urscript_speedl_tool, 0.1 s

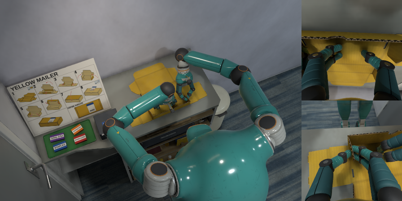R 133 1447 795, 10 82 -57, -94 -10 -32, 0, tips 0 -8 144, 12 5 145, -12 8 147. L 18 1461 759, -5 98 18, -92 2 -39, 45, tips 0 31 145, 12 -31 146, -12 -31 146. Base. Camera 2332, -3 88 47, 100 4 0

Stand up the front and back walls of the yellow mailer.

speedl(in_tool([0.000, 0.000, 0.000, 0.00, 0.00, 0.00]), a=5) # right
rq_move(255) # right
set_thumb([0.000, -0.022, 0.000]) # right
set_index([0.000, 0.014, 0.001]) # right
set_middle([0.000, 0.016, 0.003]) # right
speedl(in_tool([0.000, 0.000, 0.000, 0.00, 0.00, 0.00]), a=5) # left
rq_move(145) # left
set_thumb([0.000, 0.000, 0.000]) # left
set_index([0.000, 0.000, 0.000]) # left
set_middle([0.000, 0.000, 0.000]) # left
set_base([0.000, 0.000, 0.00])
